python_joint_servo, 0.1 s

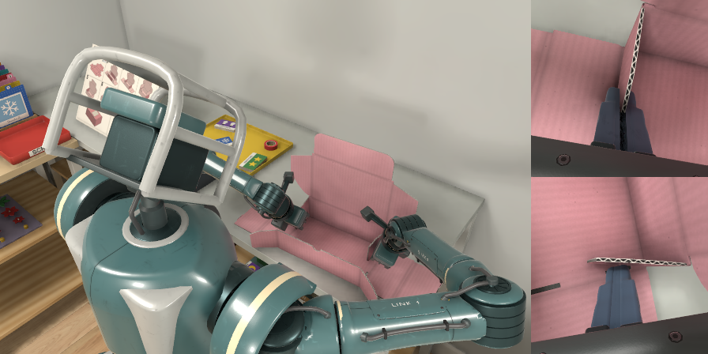R joints 97 49 -116 101 -94 36 -46, 536 -159 44, 38 40 -83, 89 8 45, 0. L joints 80 28 -99 110 -140 81 95, 500 76 29, 59 4 -81, 8 -100 1, 3. Torso joints 330. Base. Camera -253 -480 882, 60 53 -60, 65 -76 -2
right.servo_j([1.698, 0.847, -2.021, 1.768, -1.635, 0.625, -0.802])
right.gripper.move(0.000)
left.servo_j([1.397, 0.490, -1.735, 1.923, -2.443, 1.412, 1.659])
left.gripper.move(0.003)
torso.move(0.330)
base.move(0.000, 0.000, 0.000)

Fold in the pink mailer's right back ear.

right.servo_j([1.626, 0.973, -1.890, 1.722, -1.331, 0.684, -1.172])
left.servo_j([1.389, 0.493, -1.739, 1.913, -2.429, 1.391, 1.644])
torso.move(0.328)
